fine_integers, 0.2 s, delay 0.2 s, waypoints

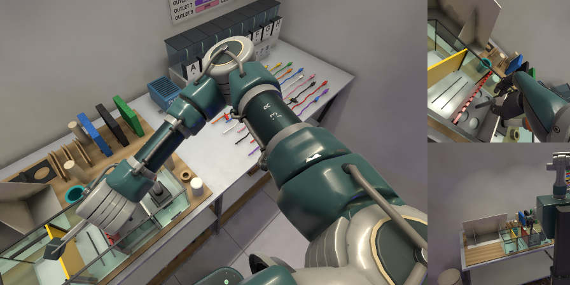R 405 106 165, 4 -3 -100, 94 34 3, 25, tips 15 27 125, 24 67 125, 6 67 125, -10 40 66, -21 39 60. Base. Head -28 54. Camera 118 -36 703, 51 -27 -81, -47 -88 0
40482,10559,16458,17808,25251,1,2539,1482,2679,12468,2416,6706,12540,637,6729,12542,-962,3981,6601,-2090,3891,5986,0,0,0,-4902,9494

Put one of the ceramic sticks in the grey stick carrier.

46531,13532,19256,20545,24610,1388,4493,1485,1681,12465,2417,7696,12540,637,7729,12542,-967,3986,6596,-2065,3868,6005,14,59,-4,-5070,9466
